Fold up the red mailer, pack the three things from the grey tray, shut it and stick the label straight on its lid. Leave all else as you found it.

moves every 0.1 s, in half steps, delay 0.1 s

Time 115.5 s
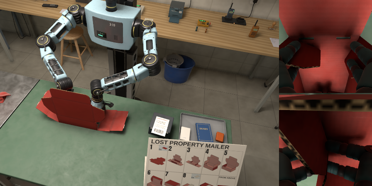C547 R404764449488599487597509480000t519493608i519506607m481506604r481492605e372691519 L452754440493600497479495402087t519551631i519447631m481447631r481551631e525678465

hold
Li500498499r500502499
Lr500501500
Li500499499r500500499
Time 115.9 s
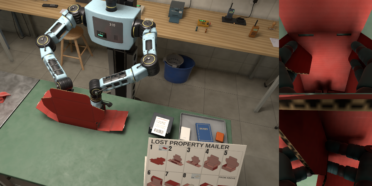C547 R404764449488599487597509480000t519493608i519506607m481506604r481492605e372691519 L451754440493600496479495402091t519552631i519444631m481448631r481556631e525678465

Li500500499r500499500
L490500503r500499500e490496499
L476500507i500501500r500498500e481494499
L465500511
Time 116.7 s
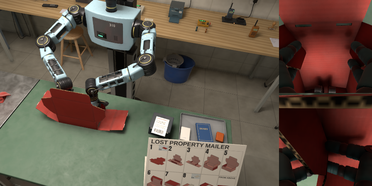C547 R404764449488599488598509480000t519493608i519506607m481506604r481492605e371692519 L446753442492600497478495403082t519550631i519452632m481446631r481550631e520677465

L537412493505476504500t500477499i500533495m500538496r500465496
L567412488508456507500t500476496i500531492m500535492r500467492
L585430484512436509500t500508500i500485500m500487500r500513500e598464507
L594452484516420512500r500525502
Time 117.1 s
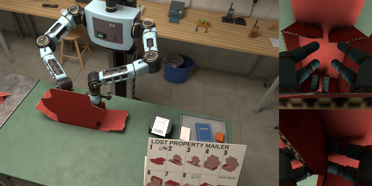C547 R404764449488599487598509480000t519493608i519506607m481506604r481492605e372692519 L452741441490599497493497400024t519525630i519485628m481484628r481516628e527672465

L596464483517412513500t500516501
L595474481519410513500
L592480480521412513500
L588488478526412513500
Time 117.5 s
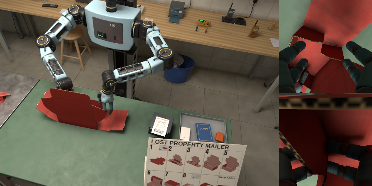C547 R404764449488599487598509480000t519493608i519506607m481506604r481492605e372692519 L467734439483598499540506408069t519543631i519458631m481458631r481543631e544669468

L586494474530414513500
L584498473532414512500e565502534
L583500472534416511500e559504536
L575500474532422512500t500502500i500498500m500498500r500502500e550500532
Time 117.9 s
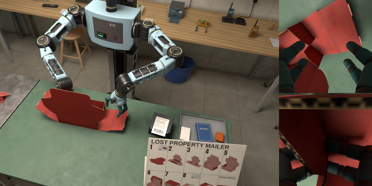C547 R404764449488599487598509480000t519493608i519506607m481506604r481492605e372692519 L481733435474596504577523440071t519544631i519457631m481457631r481543631e557671474

L567502476529430511500
L547502482521448509500i500498500
L528502489514470504500
hold
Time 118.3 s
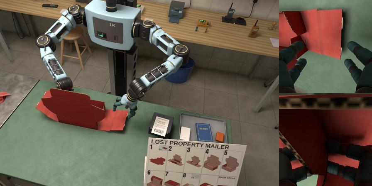C547 R404764449488599487598509480000t519493608i519506607m481506604r481492605e372692519 L491733432465594507591535477074t519545631i519455631m481455631r481545631e564671480

hold
hold
R499518503
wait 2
L498500501
L499498503
hold
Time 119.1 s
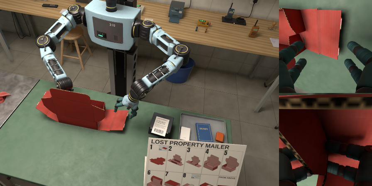C547 R404764449488599488598509480000t519493608i519506607m481506604r481492605e372692519 L492733431465593508591536480074t519545631i519455631m481455631r481545631e565671480

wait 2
Lm500499500
Lt500503500i500496500m500496500r500504500
Lt500510501i500490501m500489501r500510501
Lt500514501i500484501m500483501r500517501
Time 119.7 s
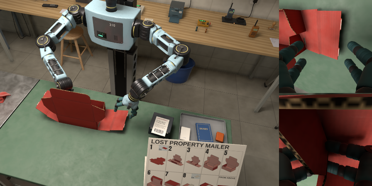C547 R404764449488599488598509480000t519493608i519506607m481506604r481492605e372692519 L492733432465593508591536480076t519546631i519454631m481454631r481546631e565671480

Lt500514500i500483500m500483500r500517500
Lt500511499m500489499
hold
Lm500498499r500502499
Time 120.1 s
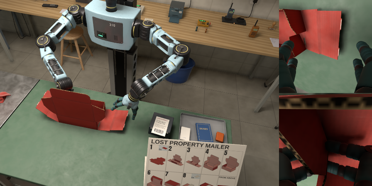C547 R404764449488599488598509480000t519493608i519506607m481506604r481492605e372692519 L492733432465593508591536480111t519563632i519436632m481436632r481564632e565671480

hold
L497506499t500494500i500506500m500505500r500494500
L489530497500500509500t500488500i500512500m500512500r500488500
L482560496504502519500t500489500r500489500
L488596495506502522500t500489499i500510499m500510499r500490499
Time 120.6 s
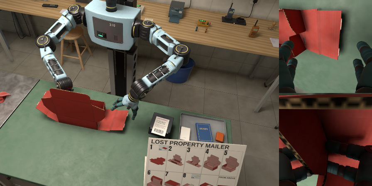C547 R404764449488599488598509480000t519493608i519506607m481506604r481492605e372692519 L492734432464593508591536480104t519560632i519440632m481439632r481560632e565671480

L502620495506502522500t500489499i500510499m500510499r500490499
L509624495504500519500t500489495i500511498m500511498r500489497
L510612497502500515500t500488488i500512491m500512491r500488490e487540498
L498578501t500494491r500493494e485528494
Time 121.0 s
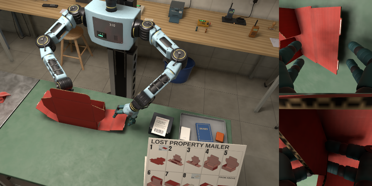C547 R404764449488599488598509480000t519493608i519506607m481506604r481492605e372692519 L491751431453588512585548480076t519545630i519453631m481453631r481547630e563679480

L481544504t500496493i500506491m500506491r500494491
L459520509t500498500i500504500m500504500r500496500
L442508515t500492497i500512498m500513498r500490498
L442478515t500492498i500513498m500513498r500490498
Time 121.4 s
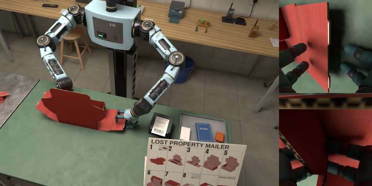C547 R404764449488599487598509480000t519493608i519506607m481506604r481492605e372692519 L489760431450586511584551480057t519536620i519462622m481462622r481534621e561682479

L450444512t500493497i500512496m500512496r500491497
L455412509t500506501i500493497m500493497r500508498
L454402512r500511499e498464492
L443404514r500513499e488462486
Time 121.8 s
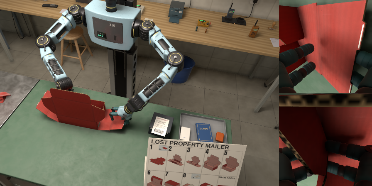C547 R404764449488599488598509480000t519492607i519506607m481506604r481492605e372692519 L481753433450586511584551480040t519530618i519473620m481473620r481527619e559680477

L437412515r500508499
L451438511
Lr500503500
hold
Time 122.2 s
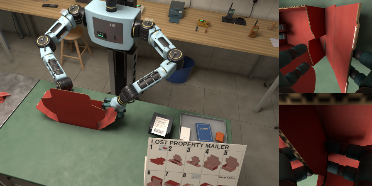C547 R404764449488599488598509480000t519492607i519506607m481506604r481492605e372692519 L472739435450586511584551480057t519537619i519464619m481464619r481537619e557675475

hold
Lr500501500
Lr500499500
L483490507500498500500
L456472520500494500500
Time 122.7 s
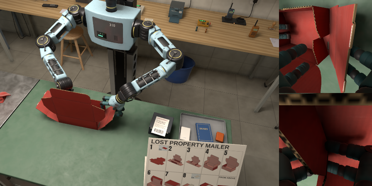C547 R404764449488599487598509480000t519492607i519506607m481506604r481492605e372692519 L470737436450586511584551480057t519537619i519463619m481464619r481538619e557674475

L423456530
L399454532
L422464521
L481478506
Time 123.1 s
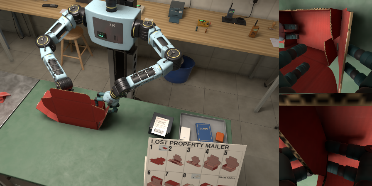C547 R404764449488598487597509480000t519492607i519506607m481506604r481492605e371692519 L461732439450586510584551482058t519538619i519463619m481464619r481538620e553673472

L544494489501500502500t500498499r500497499e535496517
L591510479t500497499e562500532
L610518475r500496499e567500538
L610520475r500497499
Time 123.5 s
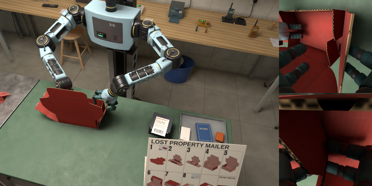C547 R404764449489599487598508480000t519492607i519506607m481506604r481492605e371692519 L463730439450586510584551483058t519538619i519463619m481464619r481538619e555672473

L596518478r500499500
L585516480501500502500t500501500
L588520480502500503500r500501500
L604530476502500508500
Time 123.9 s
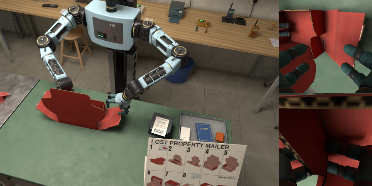C547 R404764449488599488598509480000t519492607i519506607m481506604r481492605e372692519 L480733435449585510584552483056t519536619i519463619m481464619r481536619e564673479

L608546476502500508500
L596560478502500508500
L566558486
L535538492
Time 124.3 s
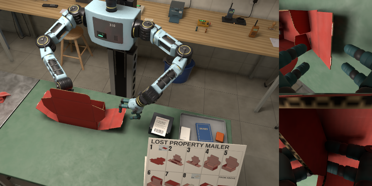C547 R404764449488599488598509480000t519492607i519506607m481506604r481492605e372692519 L496739432445583511581556483057t519537619i519463619m481464619r481537619e571675485

L512518498
hold
hold
hold
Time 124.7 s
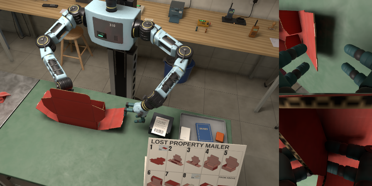C547 R404764449488599488598509480000t519492607i519506607m481506604r481492605e372692519 L501744431444582512580557483057t519537619i519463619m481464619r481537619e571677486

L507526496499500494500t500504506i500496507m500495507r500504507
L515552494497500486500t500505508i500495508m500494508r500505508e491502492
L518574495496500481500t500505510i500494510m500494510r500506510
L511574496495500480500t500503506
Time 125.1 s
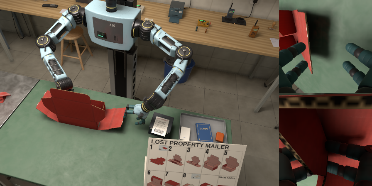C547 R404764449488599488598509480000t519492607i519506607m481506604r481492605e372692519 L503749431447584511583554483066t518541625i519459625m481459625r481541625e571677486

L500556500
L486534503499500494500
L473508506503500514500
L460494511507500533500t500498496i500503496m500503496r500498496
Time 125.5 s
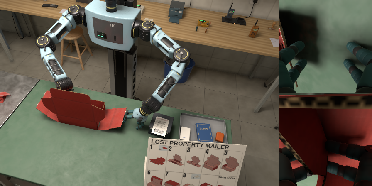C547 R404764449488599488598509480000t519492607i519506607m481506604r481492605e372692519 L503757430453588510586548482071t518543630i519456630m481456630r481543630e568679483

L440486515514500557500t500492500i500512500m500512500r500489500
L422478516516500569500t500484499i500524497m500523497r500477497
L421474515514498566500t500482497i500527494m500527494r500473494
L427474513511498556500t500491496i500515495m500515495r500484495
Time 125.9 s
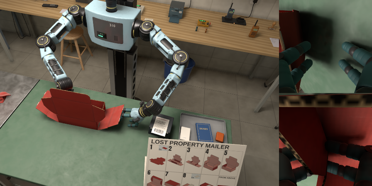C547 R404764449488599488598509480000t519492607i519506607m481506604r481492605e372692519 L493755433430570515569571486043t518532628i519472628m481472628r481528628e567683484

L433476512509498545500t500491496i500515493m500515493r500484493
L434478514508498539500t500494496i500509494m500509494r500491494
L422472516507500537500t500494496i500508494m500508494r500492494e479546503
L411468521506500536500t500496494i500505492m500505492r500495492e476554507
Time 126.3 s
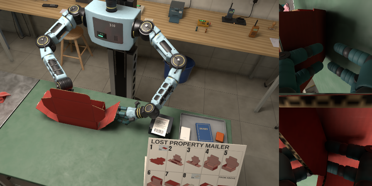C547 R404764449488599488598509480000t519492607i519506607m481506604r481492605e372692519 L481750435415549518548587491014t519520623i519489621m481490621r481510620e565689483

L406468521505500525500t500502497i500496497m500496497r500504497e473554506
L415474520t500514501i500481503m500480503r500520503e475544505
L441482513t500520503i500471506m500471506r500529506
L465490508501500502500t500517503i500472505m500472505r500525505
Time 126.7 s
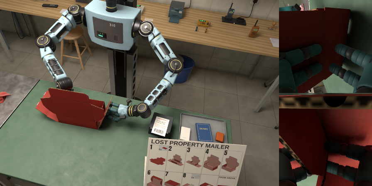C547 R404764449488599488597509480000t519492607i519506607m481506604r481492605e372692519 L468745438409537519536593493028t519526621i519482618m481482618r481518619e561697484

L481498504t500509501i500477502m500476502
Li500481501m500481501
Li500485500m500485500
R504522503
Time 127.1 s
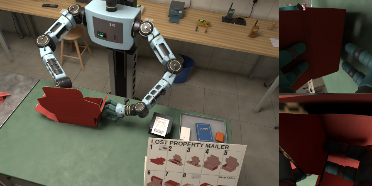C547 R403763449489599487597508479000t519492608i519506607m481506603r481491606e371691520 L465744438408535519535594493063t519539622i519459621m481459621r481538622e560698484

L507506501498500497500m500492501
Rm500487492 L532518496498500492500i500493501
L557524491498500488500i500494501m500494501
L575526487496500481500i500496501
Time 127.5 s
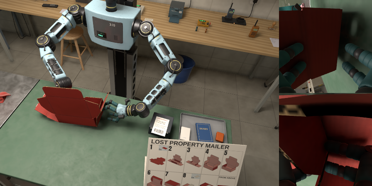C547 R403764449489599487598508480000t519492608i519506607m481505603r481491606e371691520 L468746438409537518536593493067t519539622i519456622m481456622r481538622e560698485

L581520484494500478500i500498500m500497500
L580516483495500475500i500499500m500499500
L564510487494500478500i500502500m500502500
L539506492i500505500m500503500
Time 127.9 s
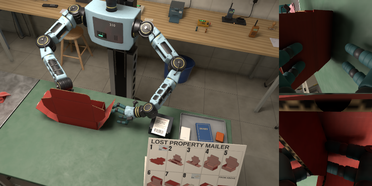C547 R404764449488599488598509480000t519492607i519506607m481506604r481492605e372692519 L481749436414548517547588491068t519539622i519455622m481455622r481538622e565695487

Li500505500m500505500
Lm500505500
L500500500i500502500
hold
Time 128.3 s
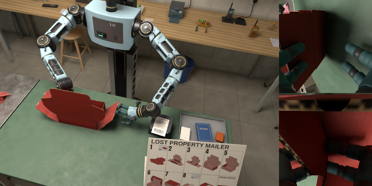C547 R404764449488599488598509480000t519492607i519506607m481506604r481492605e372692519 L484750435416552516550586490063t519539622i519460622m481460622r481538622e566693487

hold
R497512504501500502500
R497506504497500502500
R497502504495500503500
R499498503495500503500
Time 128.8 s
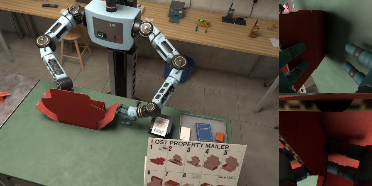C547 R404764449488598486598509480000t519492607i519506607m481506604r481492606e371691519 L484750435416552516551586490062t519539622i519460622m481461622r481538622e566693487

R499498503497500502500m500485489
hold
Li500501500
hold
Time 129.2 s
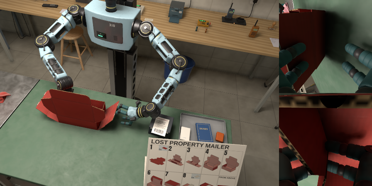C547 R404763449487598484597509480000t519492607i519506607m481506606r481493607e370691520 L484750435416552516551586490062t519539622i519460622m481461622r481538622e567693487

hold
Rt500510492i500486488m500485486r500516485
hold
L500498504
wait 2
